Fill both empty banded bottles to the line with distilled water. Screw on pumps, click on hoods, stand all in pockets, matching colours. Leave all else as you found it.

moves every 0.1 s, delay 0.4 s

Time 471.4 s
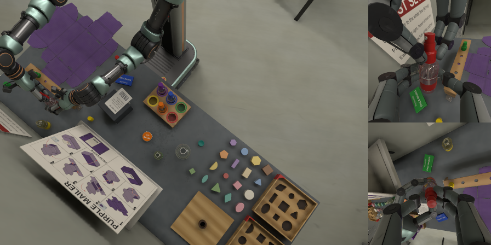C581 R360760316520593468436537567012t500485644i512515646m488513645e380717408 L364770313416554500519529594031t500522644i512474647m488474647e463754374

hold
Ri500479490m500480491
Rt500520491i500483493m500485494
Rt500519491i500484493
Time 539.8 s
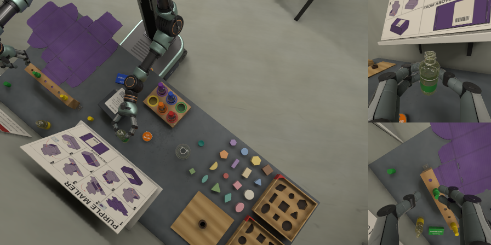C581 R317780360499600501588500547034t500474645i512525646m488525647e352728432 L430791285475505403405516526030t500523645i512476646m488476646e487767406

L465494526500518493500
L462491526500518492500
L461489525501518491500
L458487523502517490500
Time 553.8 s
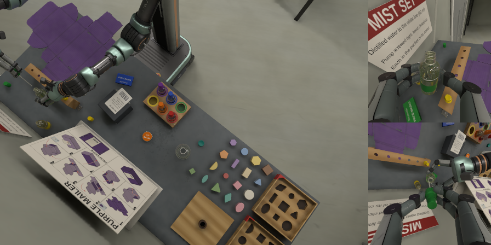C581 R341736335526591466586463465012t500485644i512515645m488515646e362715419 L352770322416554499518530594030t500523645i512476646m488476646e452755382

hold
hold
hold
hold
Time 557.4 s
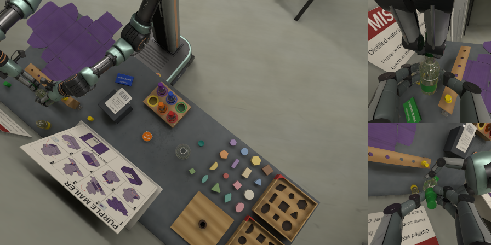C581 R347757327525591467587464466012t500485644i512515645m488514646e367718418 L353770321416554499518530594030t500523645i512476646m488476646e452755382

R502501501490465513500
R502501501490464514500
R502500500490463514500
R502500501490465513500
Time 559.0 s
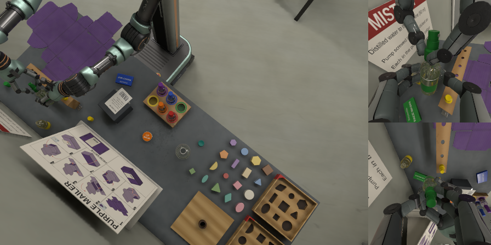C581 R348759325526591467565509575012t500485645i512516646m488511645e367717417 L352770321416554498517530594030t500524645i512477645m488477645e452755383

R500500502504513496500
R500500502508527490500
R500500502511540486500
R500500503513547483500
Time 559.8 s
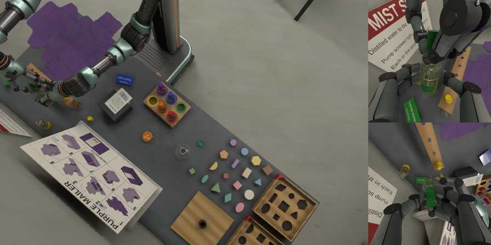C581 R348759325525591467593487535011t500485645i512516645m488511645e366716417 L352770322416554499518530594030t500524645i512477645m488477646e452755382

R501500503515551481500
R501500503514551481500
R501500504514553481500
R501499504514552481500
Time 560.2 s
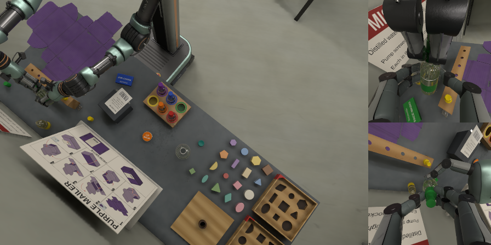C581 R348760326526591467584462461011t500485645i512516645m488511645e366717417 L352770322416554499518530594030t500524645i512477645m488477646e452755382

R502499503515552481500
R502499503515552481500
R502499503514551481500
R502499502514551481500
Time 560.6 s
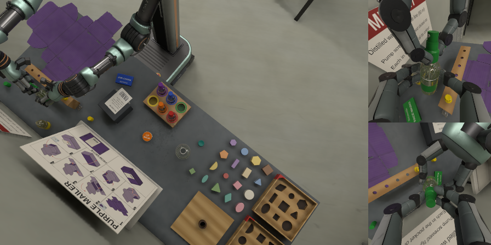C581 R348760326525591467532459415011t500485645i512516645m488511645e366718417 L352770322416554499518530594030t500524645i512477645m488477646e452755382

R502499502514552481500
R502498502515552481500
R502498502515552481500
R502498501514551481500
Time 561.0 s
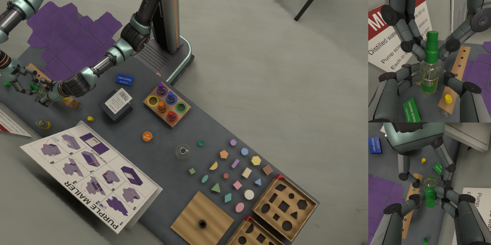C581 R348760326526591467449483416011t500485645i512516645m488511645e367719418 L352770322416554499518530594030t500524645i512477646m488477646e452755382

R502498501514553481500
R502498502514552481500
R501498501515552481500
R501498501515552481500
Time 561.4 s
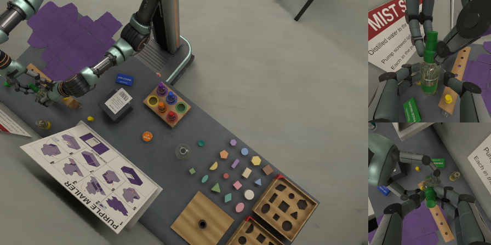C581 R348760326526591467405517472011t500485645i512516645m488511645e367718417 L352770321416554499518530594030t500524645i512477646m488477646e452755382

R500498501514551481500t500527485m500480489
R501498501514551481500
R500498502514552481500
R500498502514551482500
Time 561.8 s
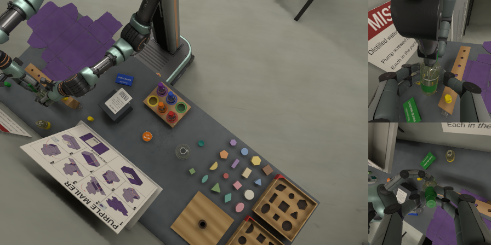C581 R349760326526591467420539546011t500485645i512516645m488511645e367718417 L352770322416554499518530594030t500524645i512477646m488477646e452755382

R500499502513546484500
R500499502510536487500
R500499502506521492500
hold
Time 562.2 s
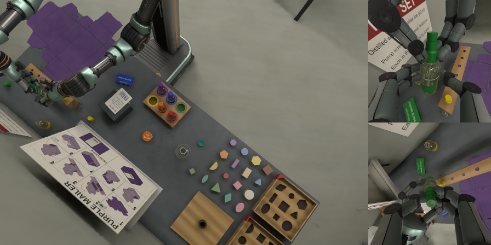C581 R349760325526591467484538591011t500485645i512516645m488511645e367718417 L352770322416554499518530594030t500524645i512477646m488477646e452755382

hold
R501498503500501500500
hold
hold
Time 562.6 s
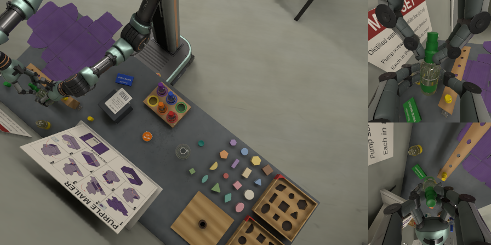C581 R348760325526591467519529594011t500485645i512516645m488511645e367716417 L352770322416554499518530594031t500524645i512476646m488476646e452755382

hold
hold
R500499502499498501500t500520491i500484494m500486494
R501499502499495502500t500506498i500495499m500496499
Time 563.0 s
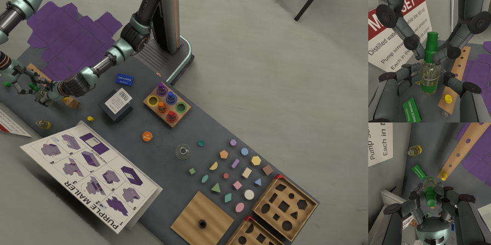C581 R348760325526591467520529594011t500485645i512516645m488511645e367717417 L352770322416554499518530594031t500524645i512476646m488476646e452755382

R501499503498491503500t500499500i500501500m500501500
R501498503496486505500t500498500i500502500m500502500
R501499503494478508500t500497499i500503499m500503499
R502499503492471511500t500496500i500504500m500505500
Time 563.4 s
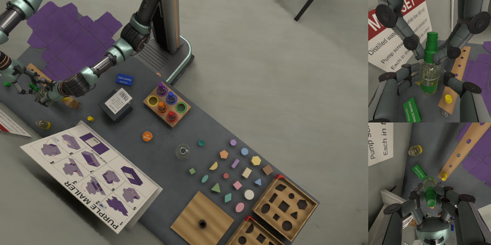C581 R348760325525591467517530594012t500484645i512516646m488512645e367717417 L352770322416554499518530594031t500524645i512476646m488476646e452755382

R502499503489462514500t500494500i500506500m500509501
R502499503487455516500t500495500i500504501m500509501
R501499503486452518500t500497500m500506501
R501499503486451518500
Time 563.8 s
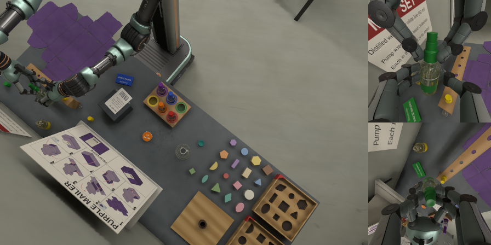C581 R348760325525591467486537592020t500480645i512519646m488515645e367717417 L352770321416554499518530594031t500524645i512476646m488476646e452755382

R502499503486450518500
R501499503486449519500
R501499503486450519500
R501499503486451518500
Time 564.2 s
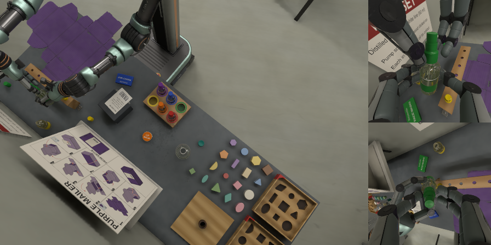C581 R349760326525591467427541555031t500475645i512523646m488523646e367718417 L352770321416554499518530594031t500524645i512476646m488476646e452755382

R500499502487451518500
R499499502486451518500
R500499502486451518500
R500500503486450518500
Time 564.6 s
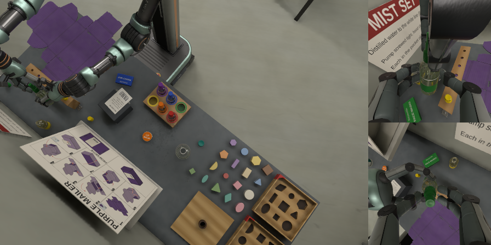C581 R349760326525591467403525493031t500475645i512523646m488523646e367719418 L352770321416554499518530594031t500524645i512476646m488476646e452755382

R500499502486450518500
R500498502487452518500
R500499502488458516500
R500499502490465513500t500503500i500496500m500497500
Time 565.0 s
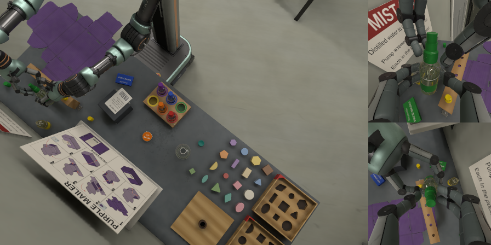C581 R348760326526591467429494430031t500475645i512523646m488523646e367719418 L352770321416554499518530594031t500524645i512476646m488476646e452755382

R500499502492473510500t500504500i500495500m500496500
R501498502494480508500t500504500i500495500
R501499502496487505500t500504500i500495500m500496500
R501499502498493502500t500504500i500495500m500496500
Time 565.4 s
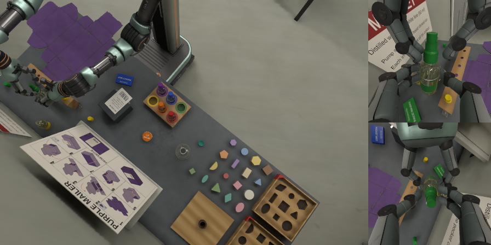C581 R348760326526591467494467406030t500476645i512523647m488523646e367718418 L352770321416554499518530594031t500524645i512476646m488476646e452755382

R501499502500499500500t500504501i500500499m500496501
R501499502501502499500t500504501i500501500m500496501
Rt500499500m500495500
R501499502500501500500t500506497i500494498m500496498
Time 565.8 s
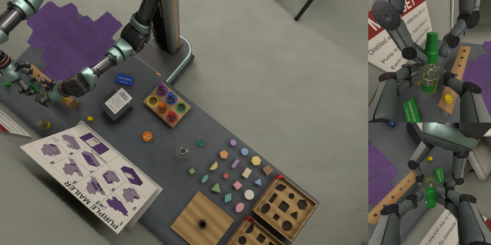C581 R348760326525591466515462409021t500480645i512518647m488518646e367719418 L352770322416554499518530594031t500524645i512476646m488476646e452755382

Rt500518492i500485495m500487494
Rt500523489i500482493m500484492
Rm500484493
hold
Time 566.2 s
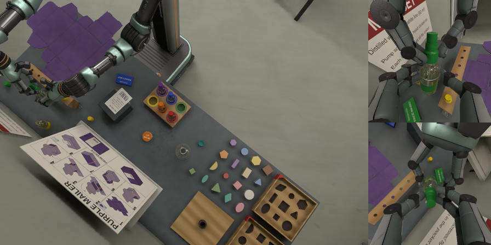C581 R348760326526591467514462408017t500483645i512518647m488515647e367718417 L352770322416554499518530594031t500524645i512476646m488476646e452755382

R501499503
hold
hold
hold
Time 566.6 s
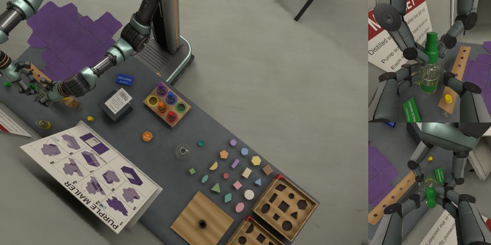C581 R348760326526591467514462408013t500485645i512517646m488514646e367718417 L352770322416554499518530594031t500524645i512476646m488476646e452755382

hold
hold
R501499503504512496500
R501499503507525491500
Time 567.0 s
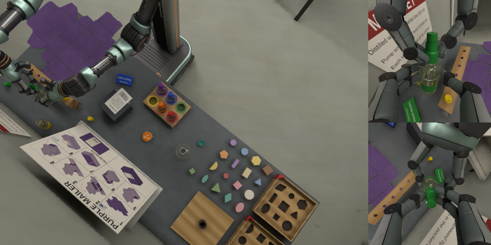C581 R348760326526591467514462408013t500485645i512517646m488514646e367718418 L352770322416554499518530594031t500524645i512476646m488476646e452755382

R502498503510537486500t500521490i500482493m500483493
R502498502512543484500t500524488i500480492m500481492
R502498502513547483500
R502498502513547483500t500525487i500478491m500479491
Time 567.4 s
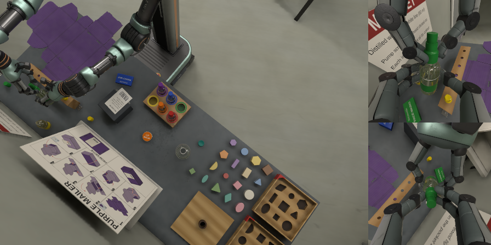C581 R348760326525591467502465406013t500486644i512517646m488514646e367718418 L352770322416554499518530594031t500524645i512476646m488476646e452755382

R502499502512544484500
R501498502511540485500
R501498502511539486500
R501498502511538486500
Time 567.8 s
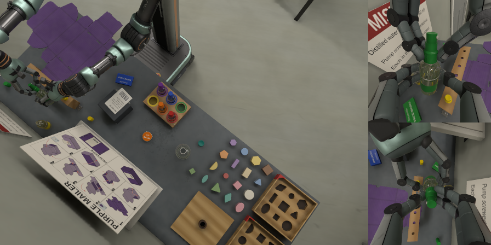C581 R348760326525591467435491425012t500486644i512517646m488514646e367719418 L352770322416554499518530594031t500524645i512476646m488476646e452755382

R501498501510538486500t500527484i500476489m500478489
R501498501510538486500
R501498501510538486500
R500498502511538486500t500527485
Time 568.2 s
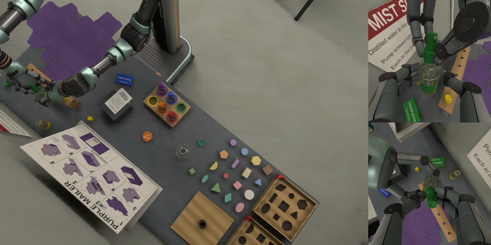C581 R349760326526591467406516471012t500486644i512517646m488514646e367718417 L352770322416554499518530594031t500524645i512476646m488476646e452755382

R500498502511538486500
R500498502511538486500
R500498502510539486500
R500498502510538487500
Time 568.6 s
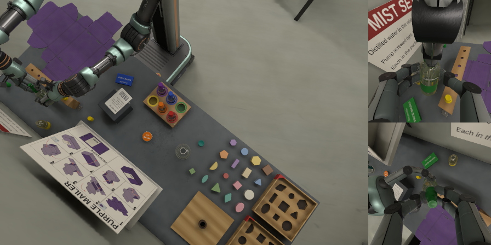C581 R349760326526591467410535526012t500486644i512517646m488514646e367718417 L352770322416554499518530594031t500524645i512476646m488476646e452755382

R500498502511539486500
R500498502511536487500
R500499503507524491500
R501499502498493502500 L501498501500500500500
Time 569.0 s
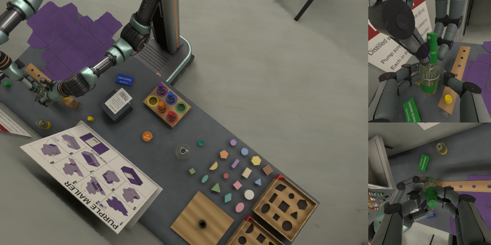C581 R349760325526591466440542568012t500486644i512517646m488513646e367717417 L352770322416554499518530594031t500524645i512476646m488476646e452755382

R501499503496486505500
L500498500
hold
hold
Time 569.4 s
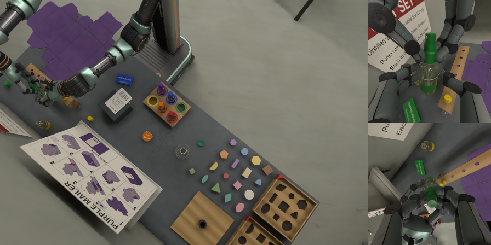C581 R348760325526591467475540588011t500486644i512516646m488513646e367716417 L352770322416555500520529594031t500522644i512475647m488474647e452754382

hold
hold
hold
hold
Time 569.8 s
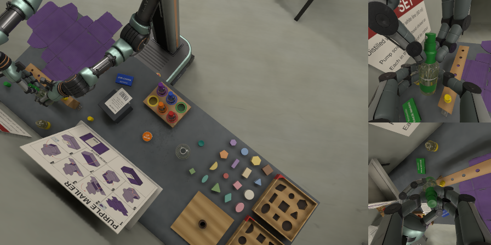C581 R348760325526591467463541583011t500486644i512516646m488513646e367717417 L352770322416555501520529593031t500522644i512474647m488474647e452754382

hold
hold
hold
Rt500526485i500478490m500480490
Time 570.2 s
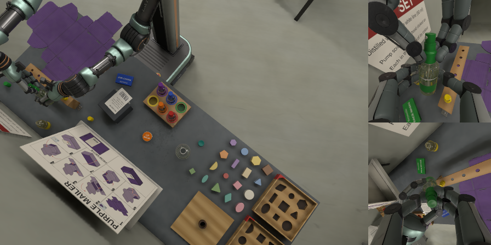C581 R348760325526591467463541583011t500486644i512516646m488513646e367717417 L352770322416555501520529593031t500522644i512474647m488474647e452754382

Rt500513494i500489496m500490496
Rt500499500i500500501m500500501
Rt500499500i500502500m500502500
Rt500498500i500503500m500503500
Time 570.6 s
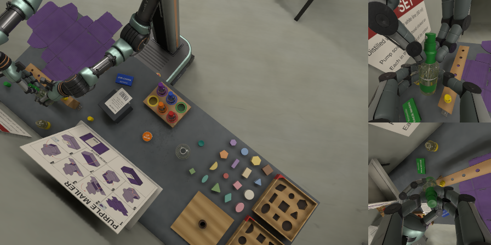C581 R348760325526591467463541583011t500486644i512516646m488513645e367717417 L352770322416555501520529593031t500522644i512474647m488474647e452754382

Rt500498499i500504499m500504499
Rt500493500i500507500m500508500
Rt500491500m500508500
Rm500506501
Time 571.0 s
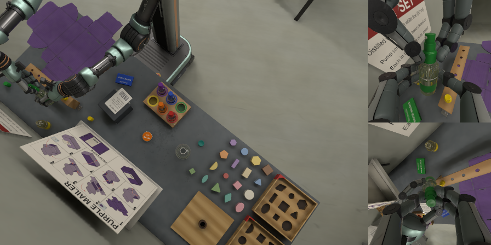C581 R348760325526591467463541583017t500483645i512519647m488515646e367717417 L352770322416555500519530594031t500522644i512474647m488474647e452754382

Rt500497501
hold
Rm500501500
Rm500501500
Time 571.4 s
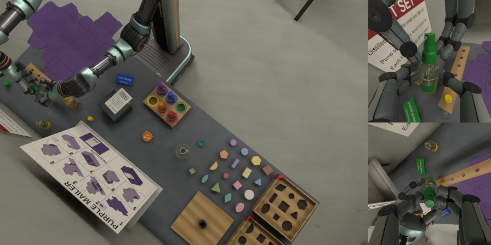C581 R348760325526591467463541584032t500474645i512525646m488523646e367717417 L352770322416554500519529594031t500522644i512474647m488474647e452754382

R500495503
R499489505
R496479510
R492470514
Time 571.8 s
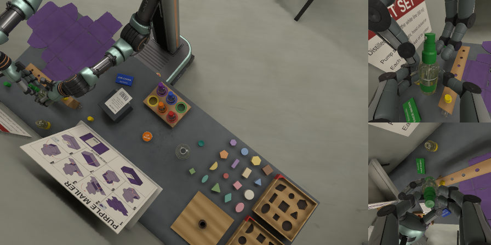C581 R348760325526591467463541584034t500474646i512525646m488524646e367717417 L352770322416554500519529594031t500522644i512474647m488474647e452754382

R485475522502502500500
R478493531505504500500
R473513537507507500500 L503496504
R471524540508508500500 L506492508
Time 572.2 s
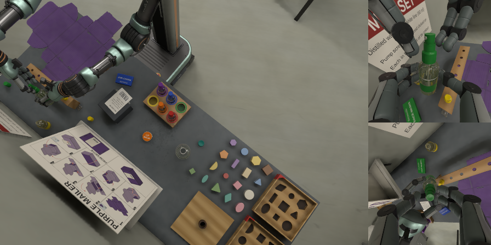C581 R347754327526591467464541584034t500474646i512525646m488525646e366717417 L352770322416554500519529594031t500522644i512474647m488474647e452754382

R473529540508508501500 L514485515
R474529539507508501500 L523478523500501500500
R475529540507508501500 L531472529
R476529541507508502500 L534469532
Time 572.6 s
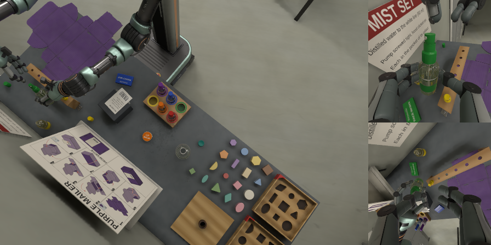C581 R336755341523593472471534590034t500474646i512525646m488525646e362725423 L353769323416555500519529594031t500522644i512474647m488474647e453755383

R476529540507509502500 L535468534
R476529540507509502500 L535468534
R476528541507509503500 L535469535
R477528543507509503500 L536468535
